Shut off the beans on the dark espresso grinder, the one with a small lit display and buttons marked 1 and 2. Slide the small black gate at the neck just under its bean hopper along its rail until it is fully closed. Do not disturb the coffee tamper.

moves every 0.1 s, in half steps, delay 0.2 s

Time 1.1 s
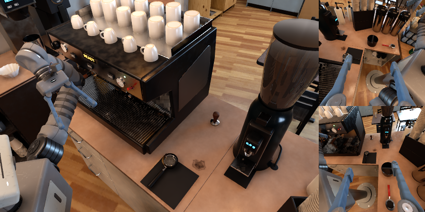C545 R463636281537563569587502451124e450666193 L421647384555567451436496423124e386670466

hold
L495490498502496499500
L487476494502490499500
L484448487506482498500
L484418476507472495490
L504400468509464494500
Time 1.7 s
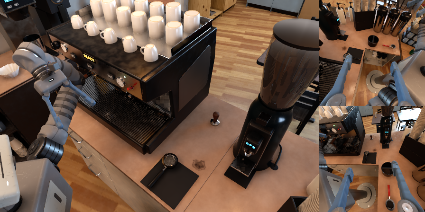C545 R463636281537563569587502451124e450666193 L420645384557568453439497421124e387668465

L536394460510458494489
L572404458510458492500
L603420461510458492490
L622438466507458491500
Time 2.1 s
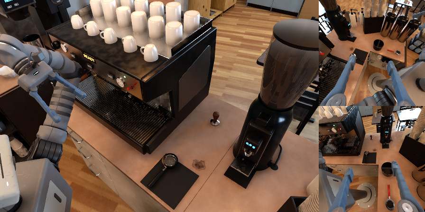C545 R463636281537563569587502451124e450666193 L422629379566568468455502411103e393649457

L634454469507460491490
L640468472507462491500
L645480474506464489489
L646488478506464489500
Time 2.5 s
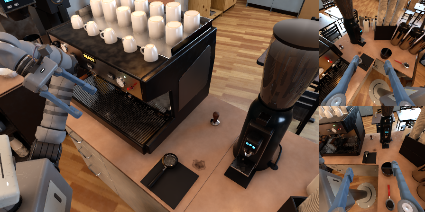C545 R463636281537563569587502451124e450666193 L441619373573567487476508403083e396633444

L647496479506466489490
L648504481506468489500
L648510481506470489490
L647516484504472488500
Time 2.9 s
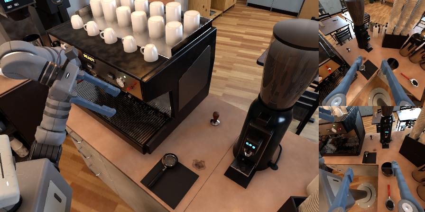C545 R463636281537563569587502451124e450666193 L461617369577564503494512401062e404625434

L647520484504472488490
L646524486502474488500e563500442
L646530488502476488489e556500441
L645534491502478488500
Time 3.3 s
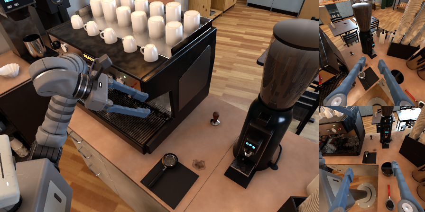C545 R463636281537563569587502451124e450666193 L487619366578559519513514402042e414623424

L643540492502480488490e558510442
L641546492502480488500e561516443
L640550495501482487490e558518442
L639556498501484487500e560526446
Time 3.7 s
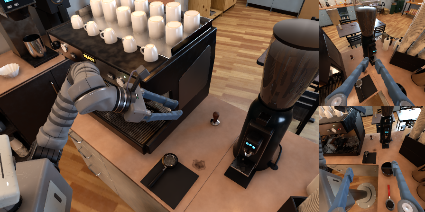C545 R463636281537563569587502451124e450666193 L507623365578556529525514404021e423623414

L636562501499486487490e558530446
L633568502499488487500e560536450
L631572505499488487500e556538452
L627580511499490487500e556546458
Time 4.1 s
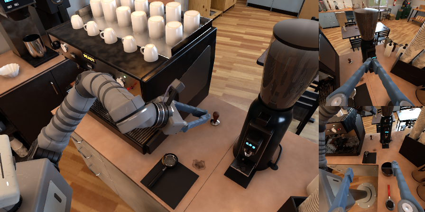C545 R463636281537563569587502451124e450666193 L532632364578550538537512408000e432626404

L624584514497492486500e557554464
L619590523497494486500e553556472
L615594529497494486500
L609598536497496486500e548564485
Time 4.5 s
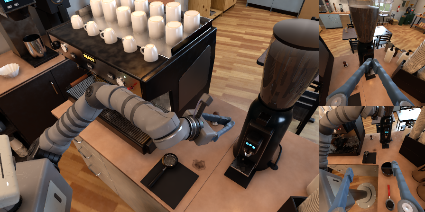C545 R463636281537563569587502451124e450666193 L552644366578545543544509411000e441632395

L604600544497498486500e545568495
L599596553497498486500e542570502
L593590559496500489500e539572506
L582576559496500491500e530560501
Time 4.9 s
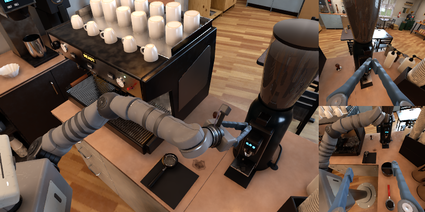C545 R463636281537563569587502451124e450666193 L569658372580540545547504412000e449642392

L572560555e526552496
L555544545e520542492
L541532533
L526520522
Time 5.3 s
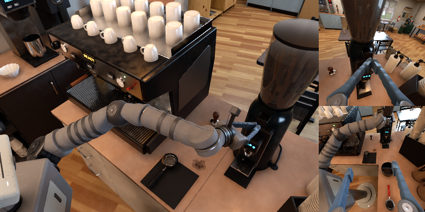C545 R463636281537563569587502451124e450666193 L582669381581537545548500412000e455652391

hold
hold
L503504501
hold
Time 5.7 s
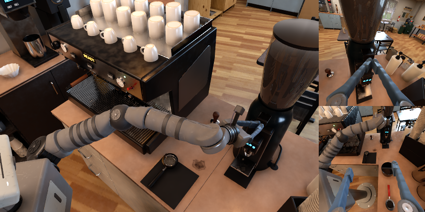C545 R463636281537563569587502451124e450666193 L586671385582537545548500412000e457656389

hold
hold
L504500505
L507500508
L509500511
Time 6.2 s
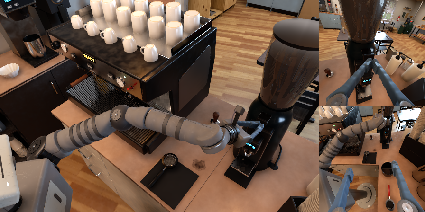C545 R463636281537563569587502451124e450666193 L586672385582537544548500412000e457656389

L509500511
L509500511
L511500511
L511500511
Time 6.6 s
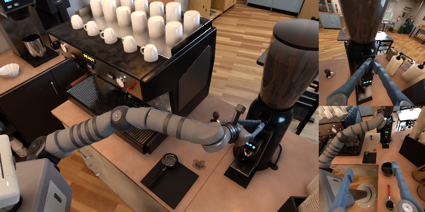C545 R463636281537563569587502451124e450666193 L587672386582537544548500412000e458657389

L511500511
L511500511
L512500513
L512500513
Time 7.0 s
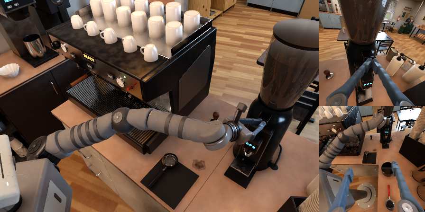C545 R463636281537563569587502451124e450666193 L589672388582537544548500412000e458659388

L510500513
L510500513
L510500513
L512500513
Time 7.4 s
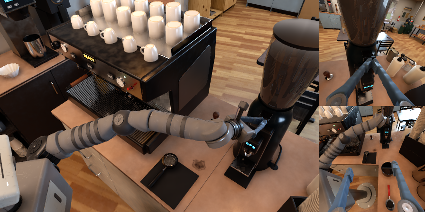C545 R463636281537563569587502451124e450666193 L591672390582537544548500412000e459660386

L511500511
L511500511
L511500511
L510500513
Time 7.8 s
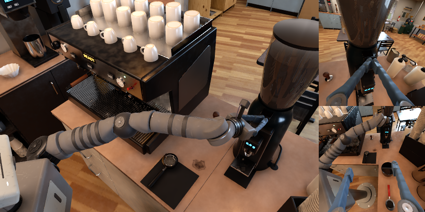C545 R463636281537563569587502451124e450666193 L592672392582537544548500412000e460662384

L512500513
L512498514
L500500500
hold
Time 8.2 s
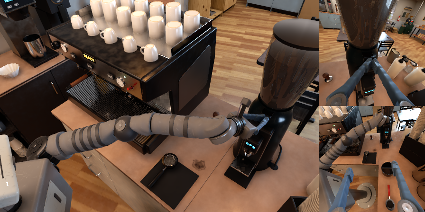C545 R463636281537563569587502451124e450666193 L594672393582537544548500412000e460664381

hold
hold
hold
hold
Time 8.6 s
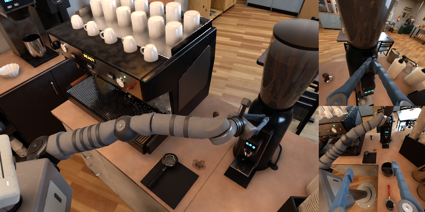C545 R463636281537563569587502451124e450666193 L594672393582537545548500412000e460664382

L485498484500500500519
L469496465500500500540
L447488439500500500540
L432482422500500500540
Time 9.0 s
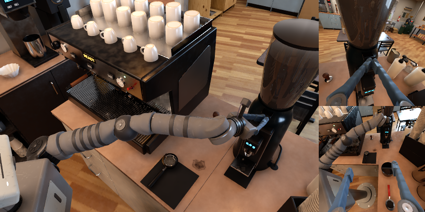C545 R463636281537563569587502451124e450666193 L594672393582537544548500412000e460663383

L424472414500500500540
L428466419500500500540
L442468437499500503540
L460476456499500503540
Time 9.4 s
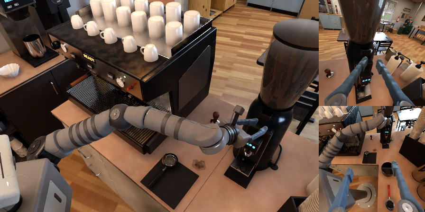C545 R463636281537563569587503451124e450666193 L584669381582536544548500412040e456654390

L477484475499500503540
L488492487501500502529
L495496493500500500500
hold
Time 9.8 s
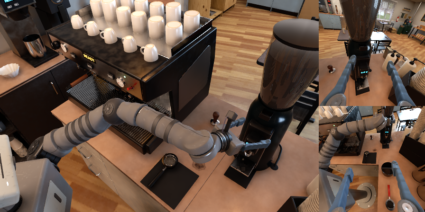C545 R463636281537563569587502451124e450666193 L576665373582536544547500412111e453647389

hold
hold
hold
hold
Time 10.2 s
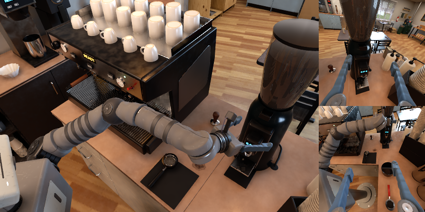C545 R463636281537563569587502451124e450666193 L576664372582536544547500412124e452647389

hold
hold
hold
hold
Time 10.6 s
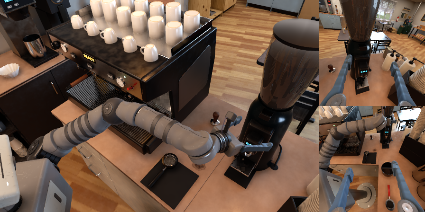C545 R463636281537563569587502451124e450666193 L576664372582536544547500412124e452647389

hold
hold
hold
hold
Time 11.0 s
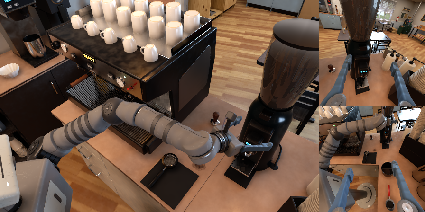C545 R463636281537563569587502451124e450666193 L576664372582536544547500412124e452647389

done
